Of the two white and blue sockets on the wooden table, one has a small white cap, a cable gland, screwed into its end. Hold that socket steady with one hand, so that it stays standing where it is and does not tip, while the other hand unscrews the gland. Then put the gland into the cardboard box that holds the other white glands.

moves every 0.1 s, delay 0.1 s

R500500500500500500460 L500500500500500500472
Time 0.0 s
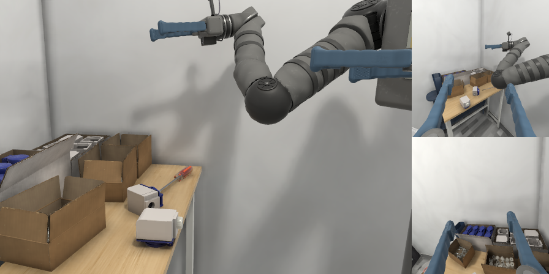C513 R467489500405511471472509595124e535525448 L550505398427507568568516572124e652562341

R500500499501500499460 L497501500500501499500
R500500498503501496460 L492503501500503498500
R499501497506503493500 L485506502500506496500
R499502495508504489460 L478509503501508495500
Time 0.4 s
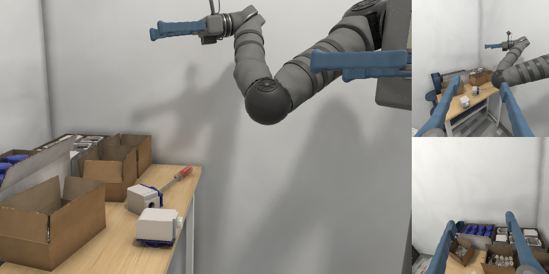C513 R467489500405515472473507596095e535526449 L548505398429508570570514570096e650562340

R499504491510506486460 L470511504501511492500
R499506488512508484460 L462514506501513490500
R500510484513510483500 L456516507500514487500
R503512480514511484500e514504484 L451518508500513485500
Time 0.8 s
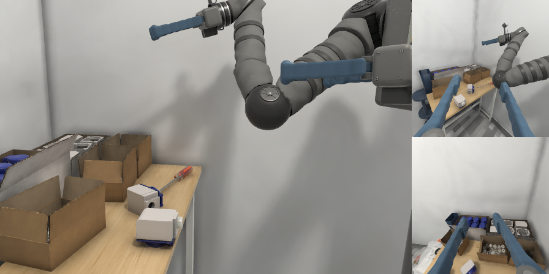C513 R467491496407533483481499598044e536530451 L537510400440514579580506559096e637557337

R506516478514512485500e522507476 L448520509499512482500
R510520476514514487500e528520483 L444522511498511479500
R512526473513515490500e535542504 L443524512497509477500
R514533470512515493500e543557517 L442525513496506476500
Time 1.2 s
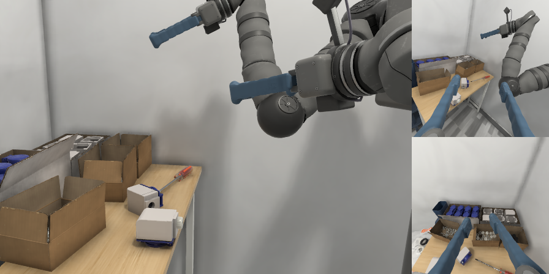C513 R469497489413549503495485599044e544536445 L520516403456526586587488548096e616546335

R515541467509513498500e550566534 L444525514494502476500
R516548462506511502500e557567542 L446525514492499476500
R518553460503508505500e565562545 L450525514491495477500
R519556458501506507500 L455525514490493478500
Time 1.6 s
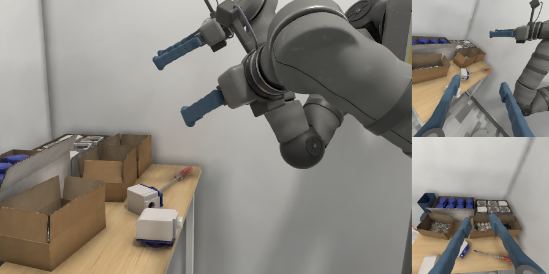C513 R474511478415548521510476597044e562557457 L502524408467542585582469547096e598532339

R520557458499503508500 L460526514489490480500
R522557459497502509500 L463526514488488481500
R523556460497501510500 L467527515487486483500
R525556460496500510500 L470527515486484485500
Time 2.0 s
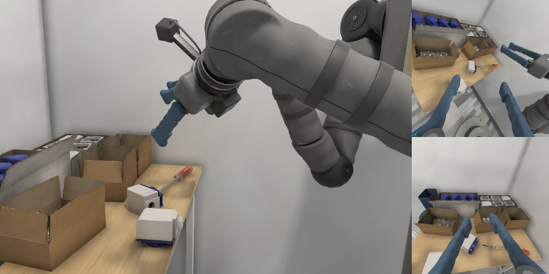C513 R481529464411540524516478596044e585570471 L489533413470559575568458560096e586522347

R526555460497499510500 L474528515485482488500e481486526
R527554460496498511500 L478529515484481490500e484491526
R527553460496498511500e545505534 L483531515484481492500
R527551460495497511500e538503530 L487531514483481495500
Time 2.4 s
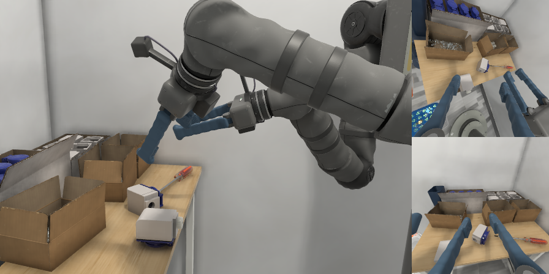C513 R490547452407529522518483597044e602574484 L482542418466574558549462578096e580518355

R526550460495496511500 L492533514483481498500e493495513
R525549460495496512500 L496534513483481500500e495493506
R523549462495496512500 L500535512483481503500e496492501
R521548463495496512500 L504536510485483505500e497493499
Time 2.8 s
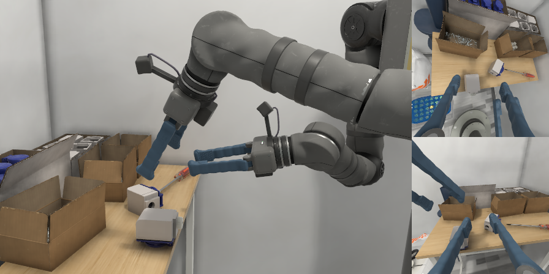C513 R499565437403516517516491598044e610574491 L480555422456584531528480594096e578516358

R518545466495496511500 L506535508487485507500e499495498
R515541469496496510500 L508533507489488508500e500497498
R512536473496496509500 L508529505491490509500e500498498
R510532478497497508500 L508525504493492508500e500497497
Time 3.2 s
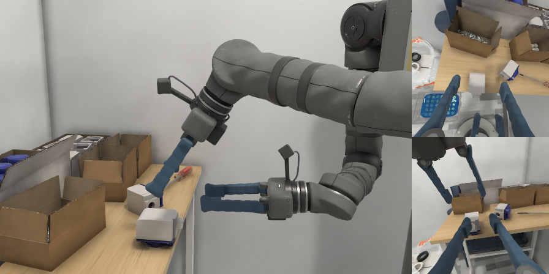C513 R503576428401506514513496599044e608574492 L482564424446583515517493598096e578515358

R508527482497497506500 L507521502494494507500e499496498
R506522486498498504500 L506517501496496506500e499497498
R504514491498498503500 L504511501497497504500e500498499
R502508495 L502506500e500499499
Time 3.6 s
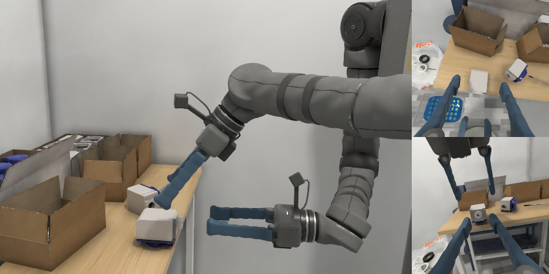C513 R505584423401500511511500599044e606574491 L484570425439579507511500599096e578514357

L501502500
hold
hold
R499500500500500500488 L500501500
R496500500498500500500 L497508500e499499502
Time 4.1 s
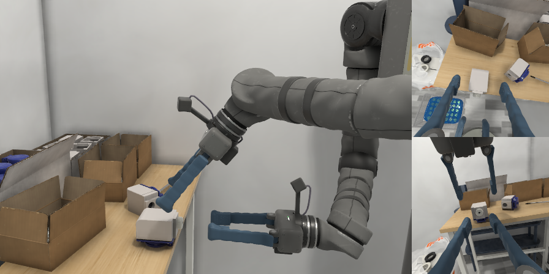C513 R506585423401500510510501599044e606574491 L484571425439579506510500599096e578514357

R493500500495500500500 L493517500e497497505
R489500500491500500500 L489526499e495495509
R486500500489500501500 L485530499e494494513
R484500500487500501500 L484531500e493495516
